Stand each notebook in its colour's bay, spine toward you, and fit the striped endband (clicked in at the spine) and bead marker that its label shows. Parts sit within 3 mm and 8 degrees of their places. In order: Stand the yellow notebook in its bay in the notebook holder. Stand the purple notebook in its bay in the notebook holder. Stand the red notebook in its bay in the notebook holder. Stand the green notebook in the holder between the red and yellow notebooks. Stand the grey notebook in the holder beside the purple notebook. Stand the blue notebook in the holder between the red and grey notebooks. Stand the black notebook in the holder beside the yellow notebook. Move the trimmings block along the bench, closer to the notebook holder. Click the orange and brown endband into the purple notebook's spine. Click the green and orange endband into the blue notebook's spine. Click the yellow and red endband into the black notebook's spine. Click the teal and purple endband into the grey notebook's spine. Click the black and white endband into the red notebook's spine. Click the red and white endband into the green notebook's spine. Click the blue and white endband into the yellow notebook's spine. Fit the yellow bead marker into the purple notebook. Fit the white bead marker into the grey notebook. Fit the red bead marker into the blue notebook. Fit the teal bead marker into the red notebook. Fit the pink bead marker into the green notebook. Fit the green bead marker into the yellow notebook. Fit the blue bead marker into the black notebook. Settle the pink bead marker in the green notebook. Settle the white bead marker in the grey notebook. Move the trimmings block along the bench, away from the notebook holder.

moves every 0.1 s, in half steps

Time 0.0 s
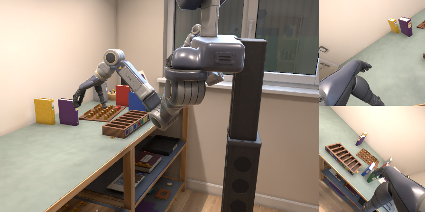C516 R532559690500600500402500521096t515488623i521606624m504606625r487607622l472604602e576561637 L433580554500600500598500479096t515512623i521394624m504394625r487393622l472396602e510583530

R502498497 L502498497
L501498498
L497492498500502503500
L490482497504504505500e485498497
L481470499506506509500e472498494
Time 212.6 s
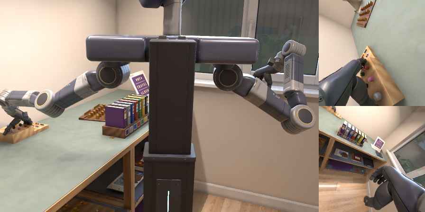C516 R619568580500599514440489579050t515514624i521579625m504579625r487580622l473582609e630578506 L325631605460591509463492408096t513528614i520378612m503380618r487381615l471386595e396575537

B490504500
hold
hold
hold
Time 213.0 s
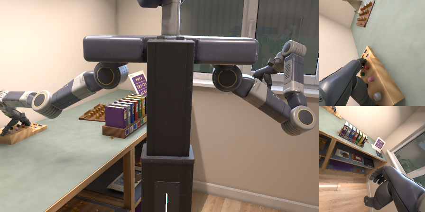C516 R618568578500599514440489579050t515514624i521579625m504579625r487580622l473582609e629578504 L324631603460591508463492408096t513528614i520378612m503380618r487381615l471386595e395575534

hold
hold
hold
Lt501481508m500514504r501512505l500501501
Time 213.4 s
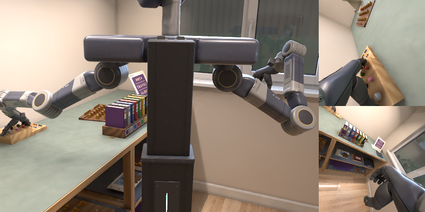C516 R618568578500599514440489579050t515514624i521579625m504579625r487580622l473582609e629578504 L324631603460591509463492408096t513528614i520378612m503380618r487381615l472386595e395575534

hold
hold
L516502501500500500500
L534502502r501513505
L555504504t503480508i501507504r502510504
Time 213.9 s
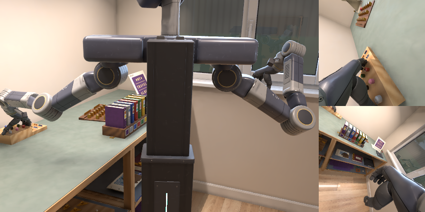C516 R618568578500599514440489579050t515514624i521579625m504579625r487580622l473582609e629578504 L327631603459591508463491408096t509524616i521384615m503386620r487387618l472387596e396578531

L568510502503498497500t507470509i500509504m501507501r501502500l500501501
L576510508t511472508m501506501r500499500
L581508512501498496500t513472508i500508504m501506502r500502501l500502501
L584510515t515473507i500509504m501508502r500502501l500502502e531540471
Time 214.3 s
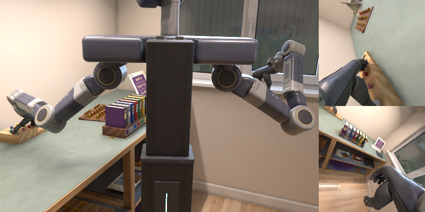C516 R617568578501599514440489579050t515514624i521579625m504579625r487580622l473582609e629578504 L339630604459591507464491407096t503518618i520387617m503388621r487389619l472389597e402588524

L584510515501498496500t515473507i500510504m501509502r500503501l500502502e532538473
L585512513i501510504m501509503l500503502e537538480
L585512513t514477506i501507503m501507502r500501500e538536484
L585512513501500496500t514480506i502505503m501505502e537534486
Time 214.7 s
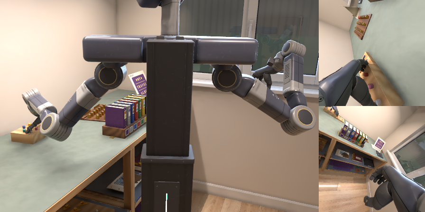C516 R618568578500599514440489579050t515514624i521579625m504579625r487580622l473582609e629578504 L354630607458591507465491407096t505518618i519387618m502390622r487391619l472394601e408594520

L585512513t514485506i502503502r500499500
L586512515503500494500t509488505i501503502m502503501
L585512513t509491504i502501501m502502501r500498500
L585512513501498496500t509494503i502500500m502501500r500499500
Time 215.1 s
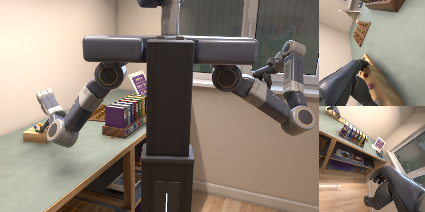C516 R618568578500599514440489579050t515514624i521579625m504579625r487580622l473582609e629578504 L369630609459591507466492406096t504519618i520385618m503388622r487389619l472396602e414600518

L585512516t511497502i501500500m501501500
L585512516t512499501i500499499
L582510516503500497500t512500501i500498499
L571508513i500498499m501503501e531518497
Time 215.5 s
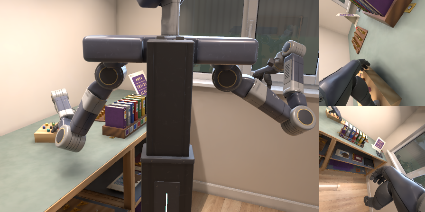C516 R618568578500599514440489579050t515514624i521579625m504579625r487580622l473582609e629578504 L384631611459591506467491406096t504521617i521384618m504388622r487388619l472396602e421605518

L555508509503498497500t511497502
L534508505t511499502i500502502m500497498r500497498l500495496
Lt513498502
L507508504t515497502i500503502
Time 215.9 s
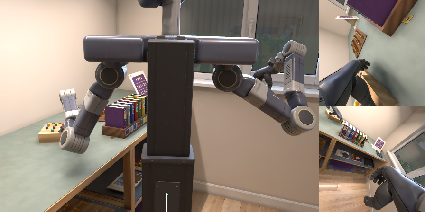C516 R618568578500599514440489579050t515514624i521579625m504579625r487580622l473582609e629578504 L391631612458591506467491406096t506522617i521385619m504387621r487386618l473394601e424606518

Lt516496503l500497498
Lt517496502l499496498
L500500500500500500500t518496502
Lt519495502l499496497
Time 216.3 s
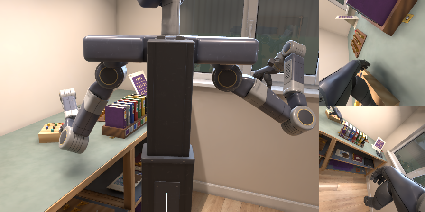C516 R618568578500599514440489579050t515514624i521579625m504579625r487580622l473582609e629578504 L390630612458590505467490406096t512522618i521386619m504386620r487385617l472391599e423605518

Lt515495502
hold
hold
L504504499
